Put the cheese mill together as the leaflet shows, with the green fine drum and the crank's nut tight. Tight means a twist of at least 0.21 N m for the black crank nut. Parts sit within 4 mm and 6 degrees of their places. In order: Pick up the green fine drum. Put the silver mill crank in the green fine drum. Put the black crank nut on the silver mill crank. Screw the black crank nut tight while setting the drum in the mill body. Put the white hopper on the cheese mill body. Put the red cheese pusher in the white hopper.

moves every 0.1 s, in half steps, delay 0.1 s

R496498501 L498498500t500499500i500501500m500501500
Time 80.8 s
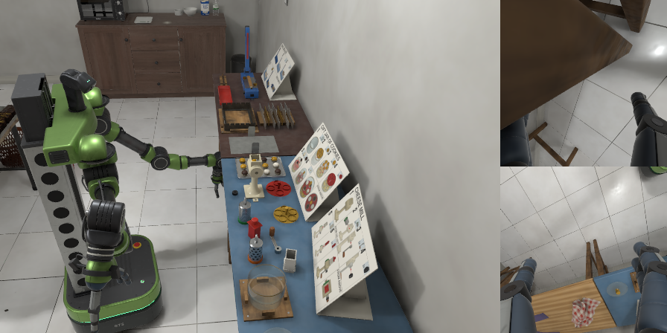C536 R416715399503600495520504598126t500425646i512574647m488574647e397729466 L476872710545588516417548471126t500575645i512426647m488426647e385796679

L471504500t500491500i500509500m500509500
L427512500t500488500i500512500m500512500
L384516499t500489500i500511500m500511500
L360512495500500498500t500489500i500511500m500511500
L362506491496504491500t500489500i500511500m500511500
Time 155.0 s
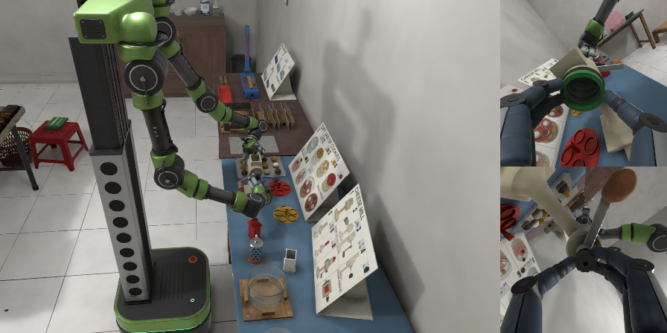C536 R515758591487500599419443489017t500483643i512518645m488516646e432706529 L510758626512500401427567491049t500533645i512466646m488467646e452696655

R496500498491500576500 L500498498507500438500
R494500497485500611500 L498498498511500409500
R496502498483500633500t500523489i500478491m500476489 L500498498515500391500
R496502498480500643500t500518493i500483494m500481492 L498496498515500383500
R496502496477498646500t500519492i500482493m500480491 L498496498516498379500
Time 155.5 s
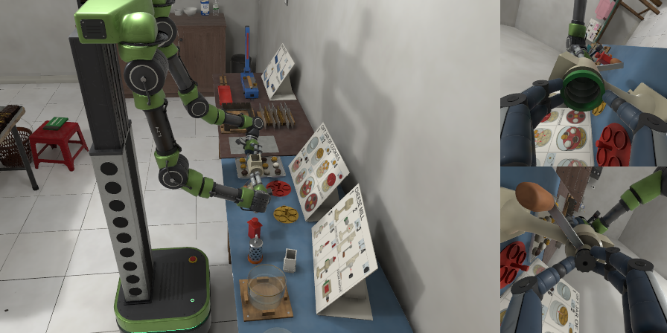C536 R514758591488498599475403495017t500482643i512517645m488516646e439705529 L511758626512500401476597497049t500533645i512466646m488467646e438702650

R498500496477498646500t500522490i500479492m500478490 L498496496516498377500
R498500498479498647500t500525488i500478491m500477489 L498498496516498377500
R498498498480498637500t500512495i500489496m500488495 L498498498515498387500
R498496498482496621500t500499500i500499500m500500501 L498498498513498401500
R498496498486496605500t500498500i500501500m500502500 L498498498512498413500
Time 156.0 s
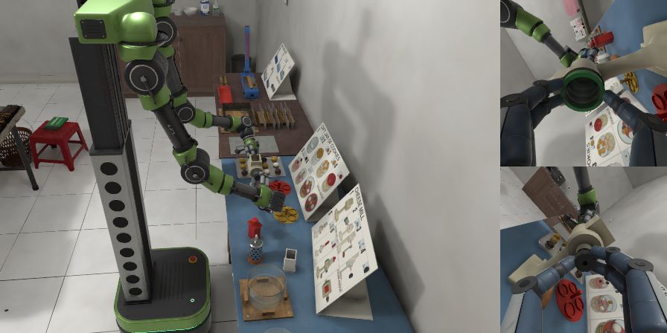C536 R514758591489499599561421506018t500482643i512518646m488516646e455701530 L510758626512500401549587506049t500533645i512466646m488467646e426705645

R498496498490498569500t500497500i500503500m500503500 L498498498507498442500
R498496498499498510500 L498500498501498490500
R498498498505500454500 L498500498494498536500
R496498500512500415500 L496500498490500569500
R496498500515500387500i500501500m500502500 L498500498489500595500
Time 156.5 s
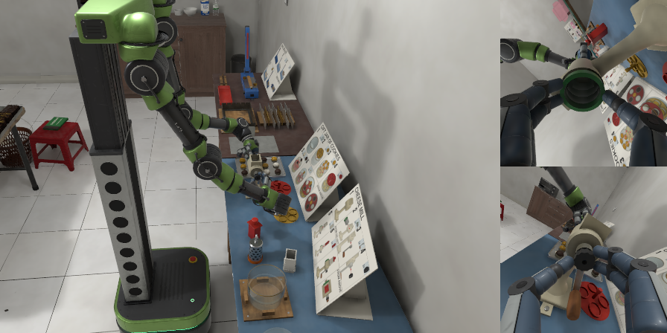C536 R514758590488500599576435509024t500479643i512521646m488519646e466696531 L511758626512500401563577508049t500533645i512466646m488467646e423706644

R498498500517500369500t500501500 L498500498487500611500
R500498498518502357500t500500501i500501500m500503500 L498500498486500619500
R500498498519502353500t500499501i500501500 L498500498486500621500
R498498498519502351500t500498501i500501500m500502500 L498500498486500623500
R498500498519504353500t500501502i500496501m500495500 L498500498486502621500
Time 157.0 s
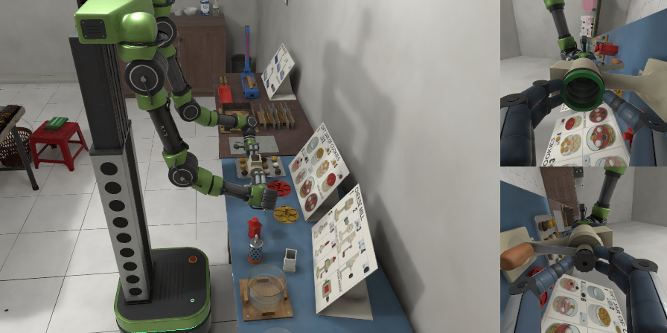C536 R514758591486499599483402496027t500478644i512522646m488522646e441705529 L510758626513500401482598497049t500533645i512466646m488467646e435703649

R500500498518504359500m500495500 L498500498485502617500
R502502496513506387500t500503501 L498498498487502593500
R502502496504504464500t500499500i500495500m500495500 L498498498497502530500
R500502498493504543500t500509497i500493498m500494498 L498498498506502464500
R498500498486502603500t500521491i500485494m500485494 L500498498512502417500
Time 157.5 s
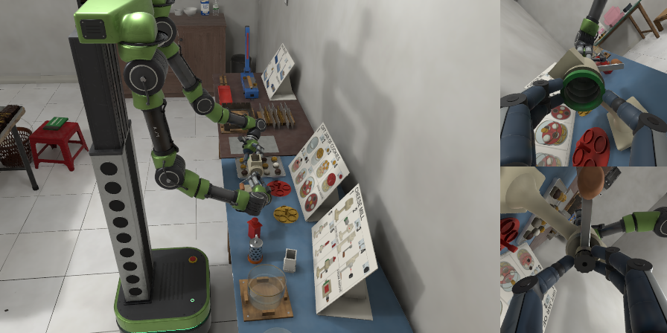C536 R514758591487499599435425491021t500479645i512517647m488518647e433706529 L510758626513500401442581493049t500533645i512466646m488467646e446699653

R498500498483500631500t500530484i500478489m500476489 L500496498515500391500
R500500498480500643500t500531483i500477489m500474488 L500496498516500381500
R500500496479500649500t500531483i500476489m500474488 L498496498516500379500
R500498496477498650500 L498496498516500379500
R500498496477498646500t500523489i500482492m500480492 L498496498516498381500
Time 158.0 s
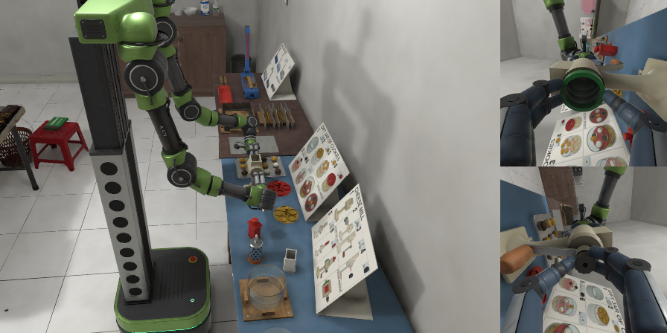C536 R514758591488498599524403501017t500483644i512515646m488517646e447703530 L510758626511500401517599502049t500533645i512466646m488467646e430704647

R500498496479496632500t500508497i500493498m500493498 L498498498515498391500
R501498494483496615500t500499500i500501500m500501500 L498498498513498405500
R500498496487496599500t500498500i500502500m500502500 L498498498511498419500
R500500496492498549500t500497500i500503500m500503500 L500500498505498460500
R498498496499498490500t500497500 L500500498497498510500
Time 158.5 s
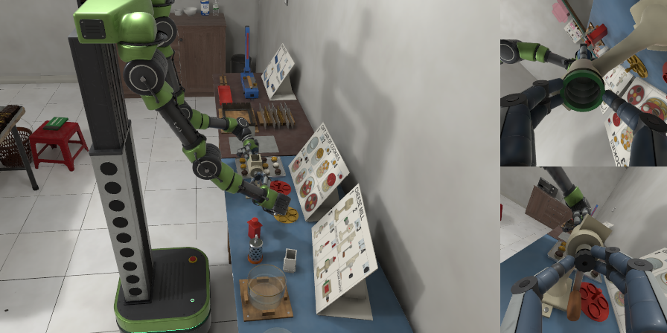C536 R514758591488499599582444509022t500480644i512518646m488519647e466696531 L510758626512501401570571509049t500533645i512466646m488467646e423706644

R496498498507500440500m500502500 L498500498492498551500
R494498497511500403500 L496500498489500581500
R496498500516500379500t500501499i500500499 L496500498488500601500
R498498500518500363500 L498500498487500615500
R500498500518502357500t500501500 L500500498486500621500
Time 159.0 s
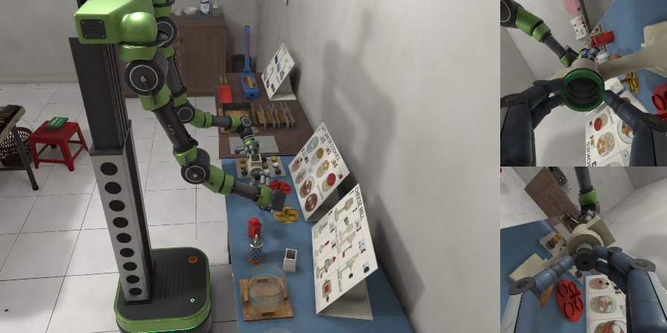C536 R514758590487499599544410505026t500478644i512520646m488521647e455701530 L510758626512499401535594504049t500533645i512466646m488467646e426705645

R500498498519502355500 L500500498486500623500
R498500498519502353500t500499502i500499501m500498500 L498500498486502623500
R498500498519504355500t500502501i500497501m500495500 L498500498486502621500
R500500498518504361500 L496500498487502617500
R502502496510504417500t500499500i500495500m500495500 L498498498492502572500
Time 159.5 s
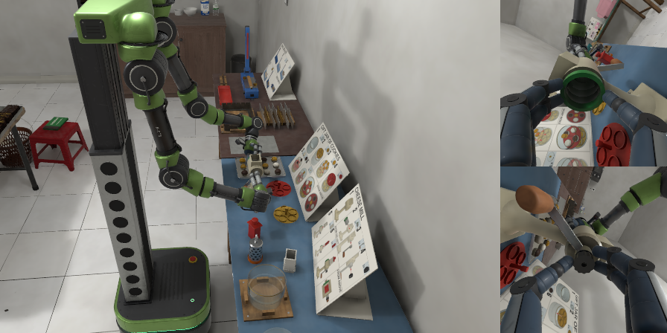C536 R514758591486499599439421490023t500478645i512518647m488518647e434706529 L510758626513500401446584493049t500533645i512466646m488467646e444699652

R502502496498504498500t500507498i500495498m500495498 L498498498500502504500
R500502498490502571500t500519492i500486494m500486494 L500498498509502441500
R498500498485502617500t500529485i500478490m500477489 L500498498513500403500
R500500498482502639500t500530484i500477489m500474488 L500496498515500387500
R500500496479500647500 L498496498516500381500
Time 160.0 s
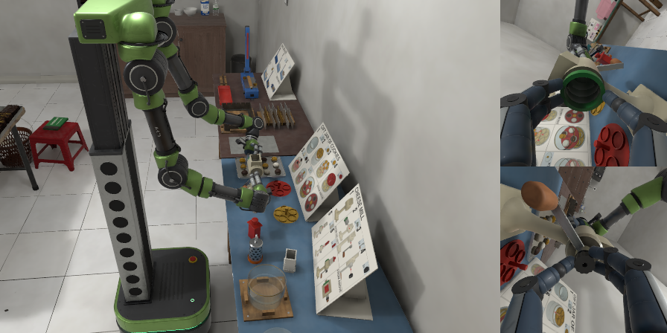C536 R514758591487498599471405495017t500482643i512515645m488517646e438705529 L510758626512500401473596496049t500533645i512466646m488467646e438702650

R500500496479500649500 L498496498516500379500
R500498496477498648500m500474488 L498496498516500379500
R500498496478498642500 L498498498515498385500
R501498494481496627500 L498498498514498397500
R501498494483496611500 L498498498512498411500
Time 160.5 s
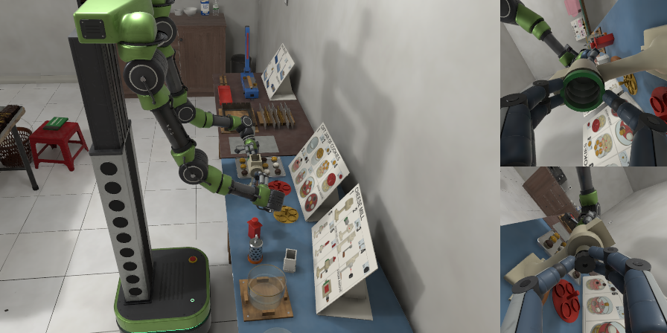C536 R514758591489499599557418505016t500483643i512515645m488517646e454701530 L510758626511500401546589505049t500533645i512466646m488467646e427705646

R501500494487496593500 L500500498508498426500
R501500494491498561500 L500500498506498450500
R501500494494498534500
hold
hold
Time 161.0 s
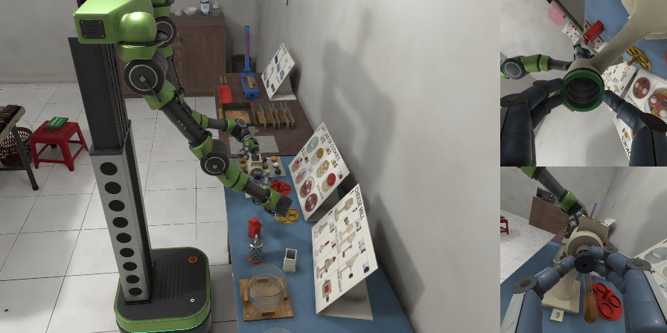C536 R514758591488499599589455510017t500482644i512515645m488517646e474692532 L510758626512500401577563510049t500533645i512466646m488467646e422706644

hold
R501500494498500502500
hold
hold
hold
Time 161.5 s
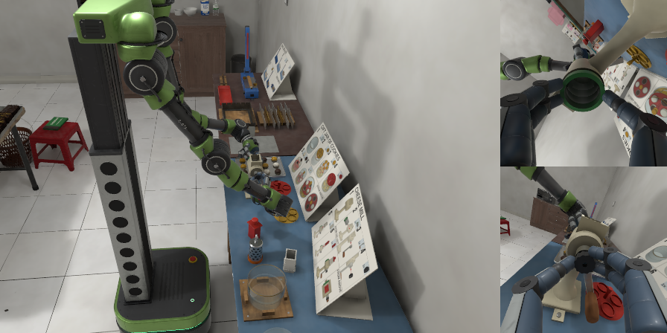C536 R514758591487499599589456511017t500482644i512515645m488517646e474692532 L510758626512500401577563510049t500533645i512466646m488467646e422706644

Rt500526487i500480491m500477489
Rt500512495i500491496m500489496
Rt500499500i500501500m500501500
Rt500498500i500502500m500502500
R498502496t500498500i500503500m500503500
Rt500499500
Rm500502500
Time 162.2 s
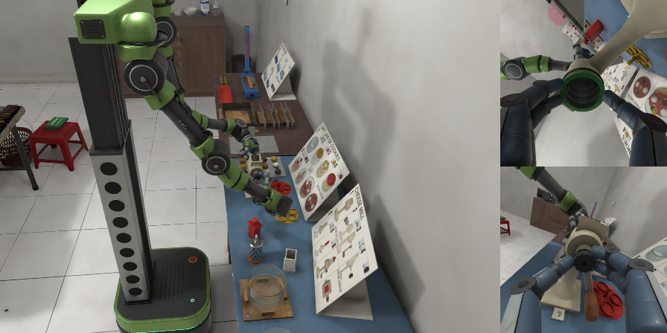C536 R514758591488499599589456511023t500479644i512518646m488519646e474692532 L511758626512500401577563510049t500533645i512466646m488467646e423706644

hold
Rt500500499
R498498500503500478500 L498500498498500518500
R498498498506500448500 L498500498495500542500
R496498498511500423500 L498500498493500564500
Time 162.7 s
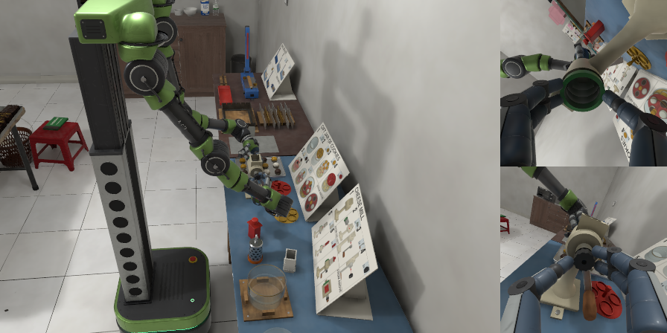C536 R514758590487500599586451511025t500478643i512520646m488521646e473692532 L511758626512500401574567509049t500533645i512466646m488467646e423706644

R496498498514502399500 L498500498490500583500
R496498500516502379500t500501500i500498499 L498500498488500601500
R498498500518502363500 L498500498487500613500
R498498500519502355500 L498500498486500619500
R500500498519502353500 L498500498486500621500
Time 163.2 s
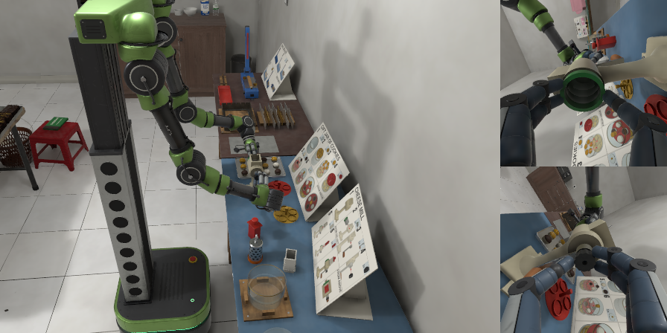C536 R514758591487499599518402501024t500479643i512519645m488521646e447704530 L510758626513499401511599501049t500533645i512466646m488467646e430704647

R500500498519502353500t500495502i500502501m500499500 L498500498486502623500
R500500498519502355500i500503501m500496500 L498500498486502621500
R500500498518504359500t500496502 L498500498487502617500
R502502496511506409500m500496501 L498498498491502577500
R502504496499506490500m500499500 L498498498499502508500
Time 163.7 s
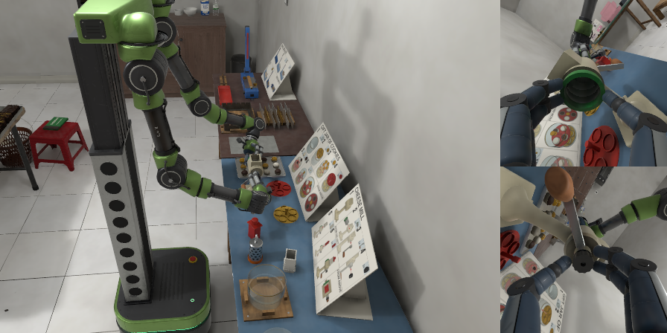C536 R514758591486499599430429490028t500474645i512521646m488518647e433706529 L510758626513500401437577492049t500533645i512466646m488467646e447698653

R500502498490502565500t500513496i500491498m500492497 L500498498506502444500
R498500498485500613500t500525490i500481494m500481492 L500498498513500405500
R498500498482500637500t500532483i500474489m500474487 L500496498515500387500
R500502498479500645500t500527485i500479490 L498496498516500379500
R500500496477500648500t500528485i500478490m500474488 L498496498516500377500
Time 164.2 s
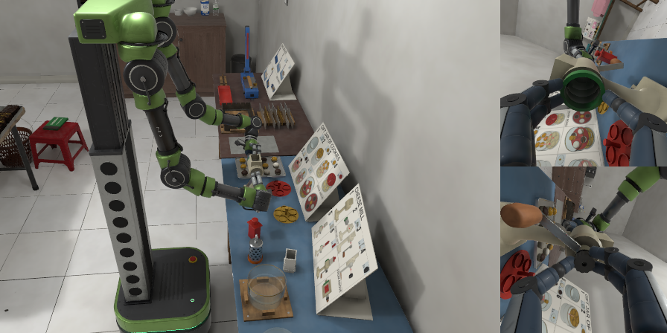C536 R514758591488498599489401496017t500482643i512515645m488516646e441705529 L510758626512500401488599498049t500533645i512466646m488467646e435703649

R500500496477498648500t500527486 L498496498516500377500
R498500496478496642500 L498496498515498383500
R498498496481496629500 L498498498514498395500
R498498496483496613500 L498500498513498407500
R498498496485498597500 L492504497511498423500t500467489i500531490m500523493
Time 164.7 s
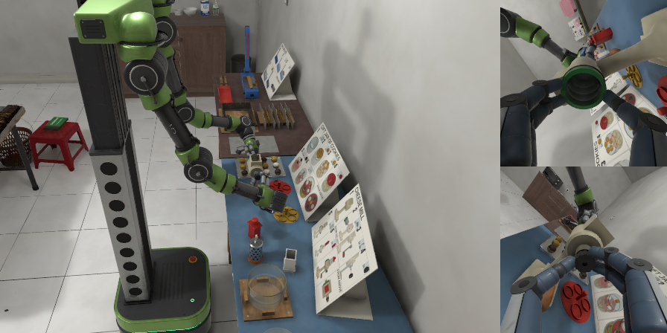C536 R514758591488499599573432508017t500482643i512515645m488516646e462698531 L511757626512500401560580507048t500533645i512465646m488470646e425705645

R498498496490498567500 L490506497508498447500
hold
L494508497502500486500
hold
hold
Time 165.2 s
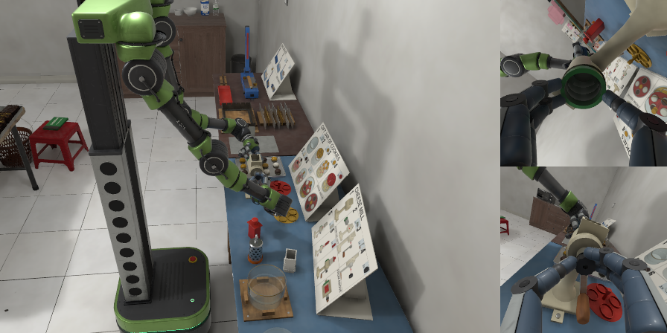C536 R513757591487498599588454510014t500483642i512509643m488519647e472692532 L511757626513500401576564510048t500533645i512465646m488470646e423706644

Rt500525487i500485492
Rt500513495i500493497m500486496
Rt500499500i500501500m500500501
Rt500498500i500502500m500501500
Rt500497500i500502499m500502499
Rt500497500i500503499m500503499
Rt500491501i500513501m500507499
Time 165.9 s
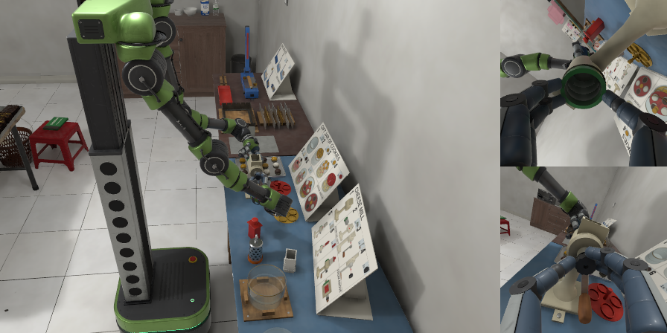C536 R513757591487498599589455511019t500481643i512511644m488522647e473692532 L511757626513500401577563510048t500533645i512465646m488470646e423706644

Rt500491502i500517502
Rt500494502i500517501
Rt500497502i500511501m500501500
Ri500503501
R498498482t500499501i500498501 L492506497500500518500
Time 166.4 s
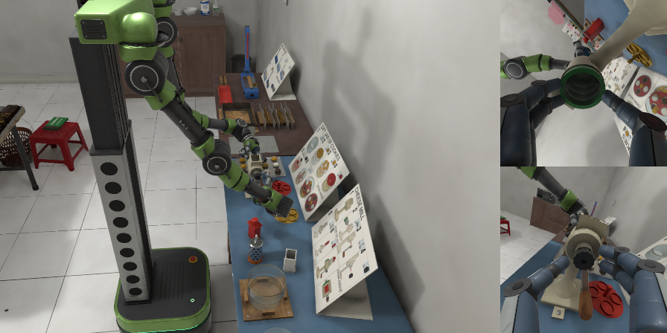C536 R514758590488499599589456511040t500472645i512530646m488528647e474692532 L511757626512500401577563509048t500532645i512465646m488469646e423706644

R503498454 L492506497494500550500
R504498446 L492506497491500576500
R503496460 L492506497489500591500
L492506497491500577500
L490504497496500552500
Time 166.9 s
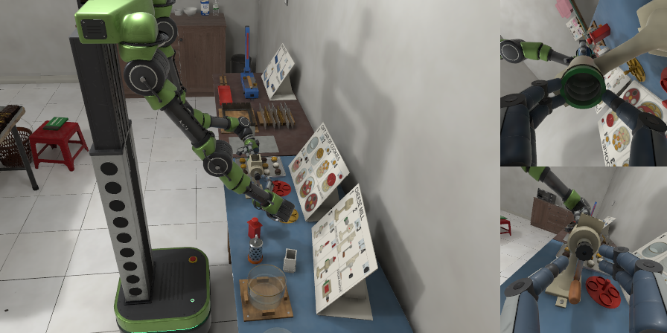C536 R515758584488499599589456511040t500471646i512528647m488528647e475691529 L511757626513499401553584506048t500532645i512465646m488470646e425705645

hold
hold
hold
hold
hold
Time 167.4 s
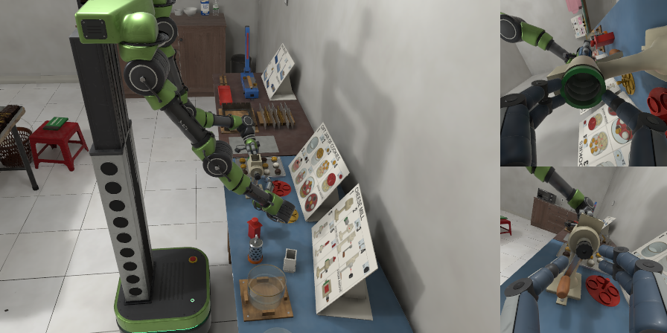C536 R515758583488499599589456511040t500471646i512528647m488528647e475691529 L512757626513500401534594505048t500532645i512465646m488470646e427705646

hold
R494496499
R492494501
hold
hold
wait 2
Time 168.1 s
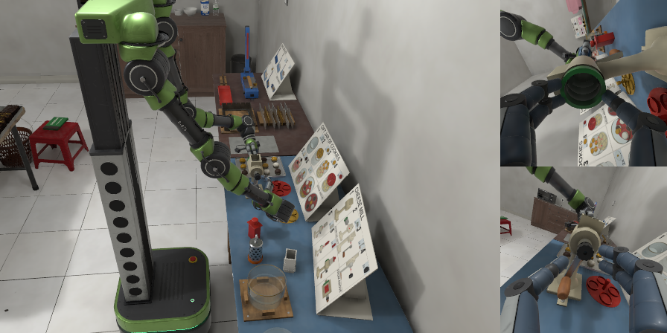C536 R515758583487499599589456511040t500471646i512528647m488528647e473692529 L511757626513500401534594505048t500532645i512465646m488470646e427705646

L490502497500502500500
L490502497501502490500
L490502497502502482500
L490502497502500482500
hold
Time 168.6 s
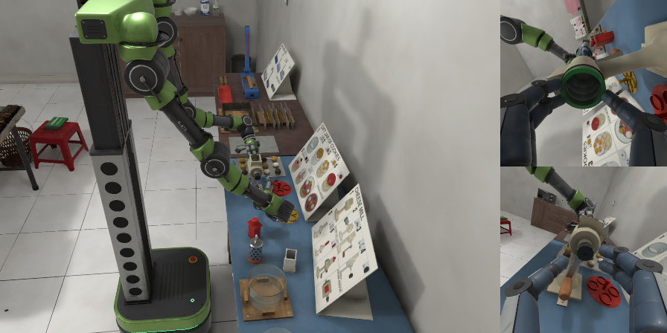C536 R515758583487499599589456511040t500471646i512528647m488528647e473692529 L511757626513500401540592505048t500532645i512465646m488470646e427705646

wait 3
Lt500475493i500525493m500518495
Lt500491499i500509499m500506499
Lt500501500i500499500m500499500
Lt500502500i500498500m500498500
Lt500503500i500497500m500497500
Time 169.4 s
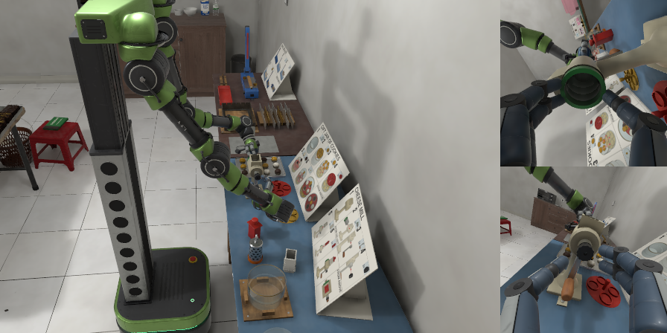C536 R515758583487499599589456511040t500471646i512528647m488528647e473692529 L511757626513500401543590506051t500534645i512463646m488468646e426705645

Lt500504500i500496500m500497500
Lt500512500i500490500m500489500
Lt500512500i500493501m500487501
Lt500508500i500496501m500491501
Lt500502500m500497500
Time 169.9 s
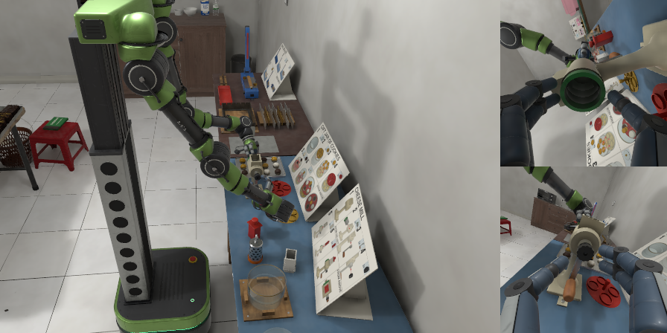C536 R515758583488499599589456511040t500471646i512528647m488528647e473692529 L510758625513500401543590506073t500546645i512455646m488456646e426705645

R498498496 L498498504
R500498480 L495498528
R503498460 L492498555
R504498448 L489498577
R504498444 L486500583
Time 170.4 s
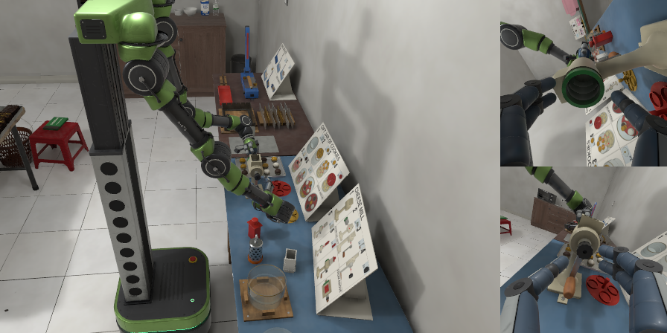C536 R515758580488499599589456511040t500471646i512528647m488528647e475691526 L510758631513500401543590506074t500546645i512455647m488455646e427705647

R503498460 L489500561
R499498476
L495498511
hold
hold
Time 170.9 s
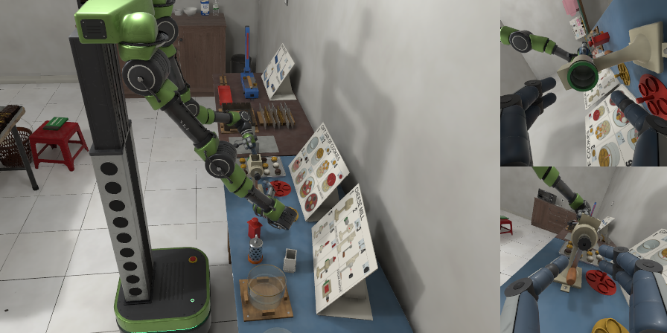C536 R516758573488499599589456511040t500471646i512528647m488528647e478689524 L509758640513500401543590505074t500546645i512455647m488455646e430704651

hold
hold
R492502503497490488500t500496500i500504500m500504500
R483508504493480477500t500488500i500512500m500512500
R477512503490472469500
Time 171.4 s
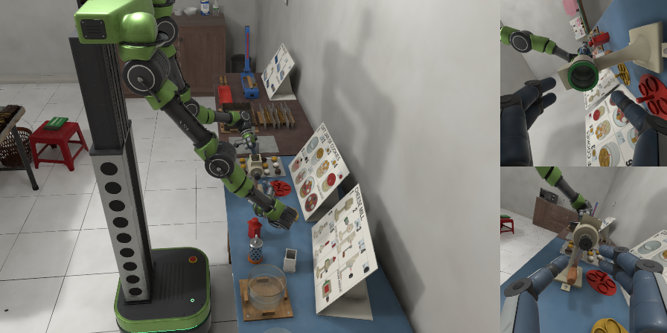C536 R515759573483501599586452515047t500467646i512531647m488531647e477689525 L509758640513500401543590506074t500546645i512455647m488455646e430704651

R475512503490468465500
R476512501490468463500
R478510499490466463500
R478510495488466464500
R481508494488466464500
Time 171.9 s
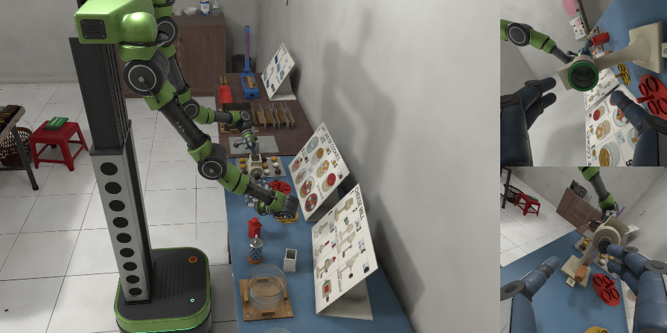C536 R511761574465514593568436535063t500459646i512540647m488539647e471693528 L509758640513500401543590506074t500546645i512455647m488455646e430704651

R483506492488466464500
R483504490490466465500
R487502488490464467500
R487500486488464466500
R492498485488462468500
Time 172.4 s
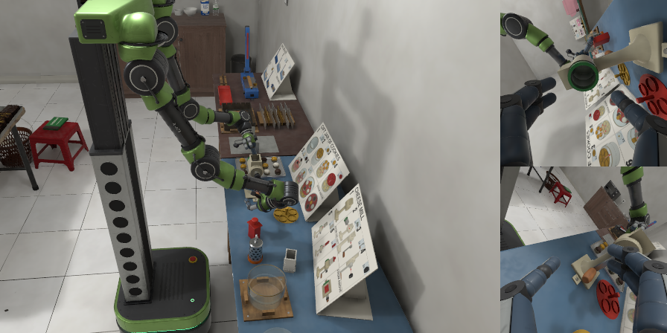C536 R507763571448533579537426556063t500459646i512540647m488540647e463698531 L509758640513500401543590506074t500546645i512455647m488455646e430704651

R492496483488462468500
R496494481487462470500
R498492480487460470500
R501490476487460472500
R505488474485460474500
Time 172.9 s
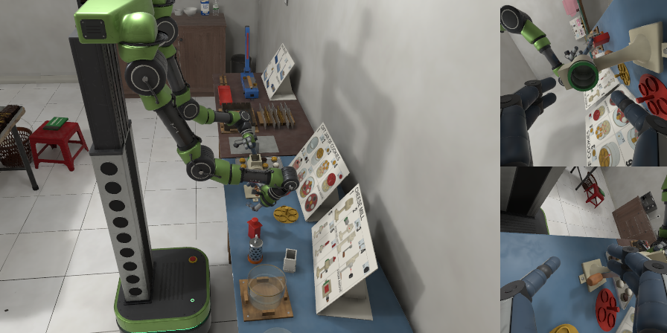C536 R506763567438552559504427568063t500459646i512540647m488540647e459700533 L509758640513500401543590505074t500546645i512455647m488455646e430704651

R507486473485460476500
R509482473483458476500
R511480473482458478500
R515478472482458478500
R520478468480458480500
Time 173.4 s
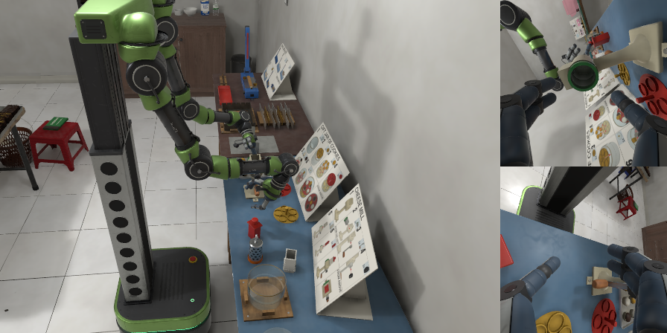C536 R508760562435567536475436573063t500459646i512540647m488540647e457700535 L509758640513500401543590505074t500546645i512455647m488455646e430704651

R522478462478458479500
R527480459476460479500
R530482453476460479500
R534486450474462481500
R539490444472462481500
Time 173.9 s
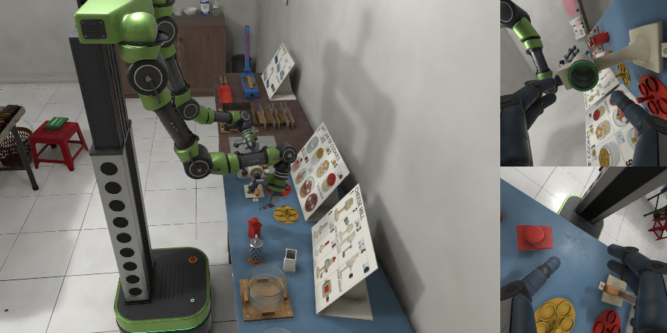C536 R514757553439579507446453570063t500459646i512540647m488540647e455700537 L509758640513500401543590505074t500546645i512455647m488455646e430704651

R544496437472462481500
R548502431470462480500
R551508423470464480500
R554512420468464482500
R554518414468464484500
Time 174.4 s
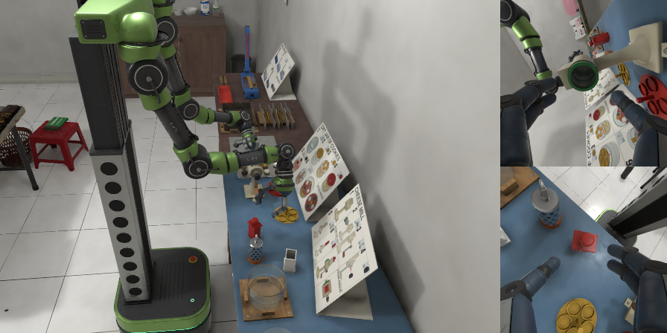C536 R525757537454584473423477559064t500459646i512540647m488540647e454701538 L509758640513500401543590505074t500546645i512455647m488455646e430704651

R554522412467462486500
R554524412469460486500
R554526414469460488500
R552526417471458491500
R549526423471458493500
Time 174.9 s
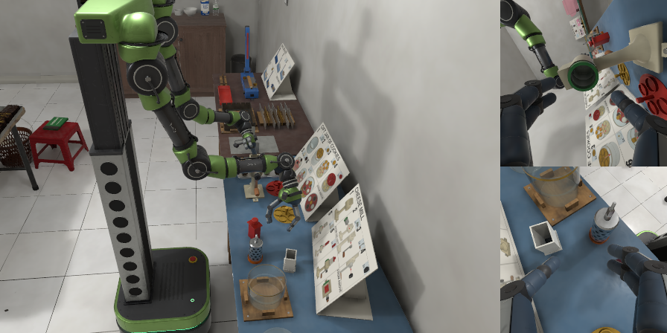C536 R537762519472578445408494539064t500459646i512540647m488540647e454701536 L509758640513500401543590506074t500546645i512455647m488455646e430704651

R546526429472458497500
R542524436474458497500
R529516457482470498500
R515510476490482499500
hold
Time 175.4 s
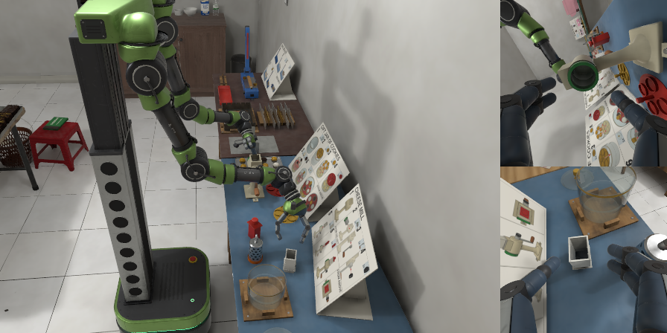C536 R545765508488569429401500517064t500459646i512540647m488540647e453701534 L509758640513500401543590506074t500546645i512455647m488455646e430704651

hold
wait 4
R500500498
hold
hold
hold
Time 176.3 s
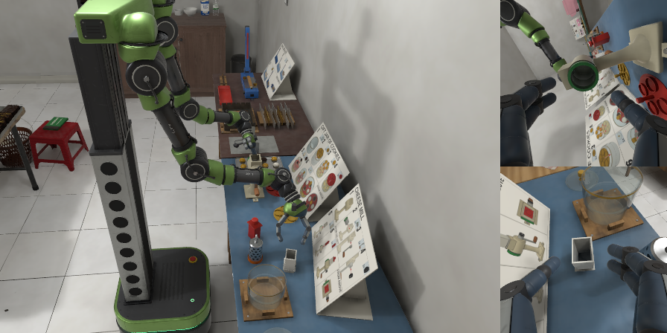C536 R546766507489568428401500515064t500459646i512540647m488540647e453701534 L509758640513500401543590506074t500546645i512455647m488455646e430704651

hold
R500522486500502500500
R499546472
R498564462
R494568461
R496558467
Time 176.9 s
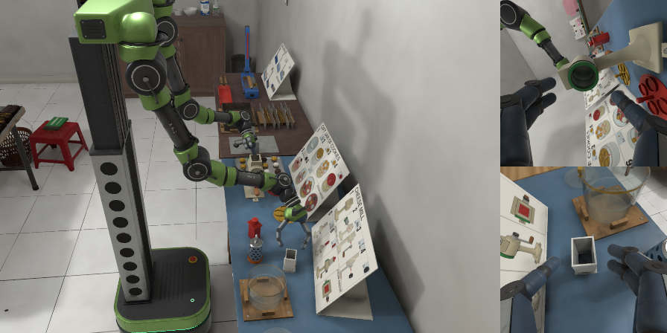C536 R546773503488568428401500516064t500459646i512540647m488540647e458700533 L509758640513500401543590506074t500546645i512455647m488455646e430704651

R493546473
R494528483
R497514492
hold
Rt500504500i500496500m500496500
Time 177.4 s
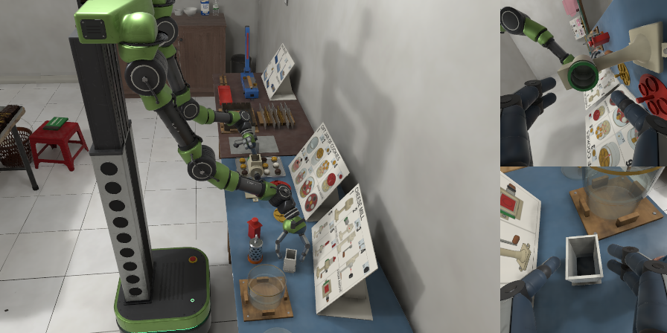C536 R546781499488568428401500516064t500459646i512540647m488540647e460699533 L509758640513500401543590506074t500546645i512455647m488455646e430704651

Rt500512500i500488500m500488500
Rt500512500m500488500
Rt500512500i500488500m500488500
Rt500502500i500499500m500499500
Rt500510497i500492498m500493498
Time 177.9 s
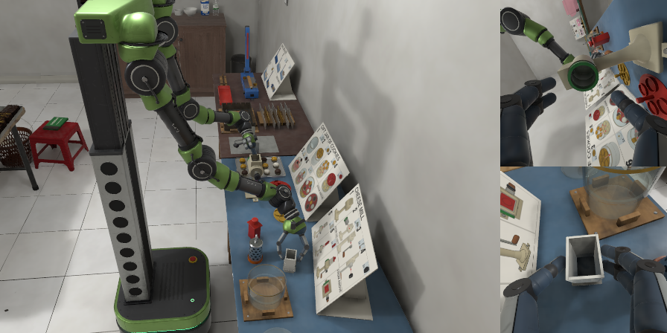C536 R546781499489568428401500516039t500472646i512528647m488527647e461699533 L509758640513500401543590506074t500546645i512455647m488455646e430704651

Rt500521492i500483495m500484495
Rt500533485i500473491m500474491
Rt500532485i500473490m500473490
Ri500473490
Rt500530486m500473490
